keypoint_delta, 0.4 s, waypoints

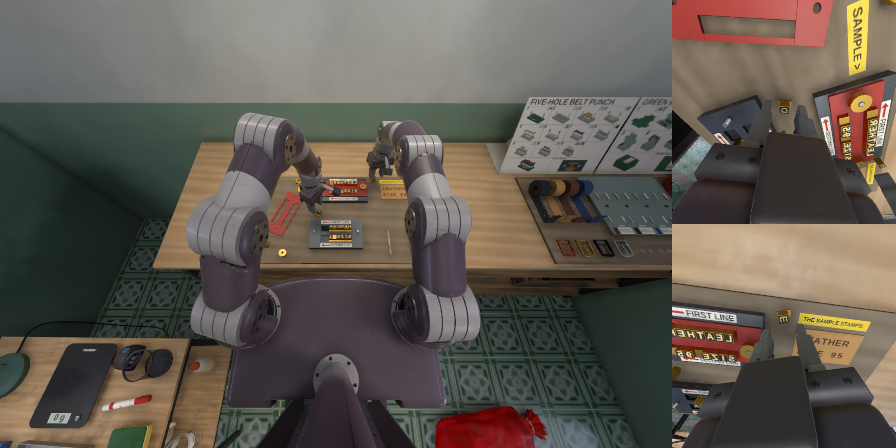R 166 722 613, -2 100 7, 95 0 31, 34. L -79 727 463, 0 100 0, 51 -1 86, 34. Base. Head 0 62. Camera 794, 0 88 47, 100 0 0

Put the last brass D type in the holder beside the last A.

R500500500 L501535502495500502504499497 B500500500 E500499
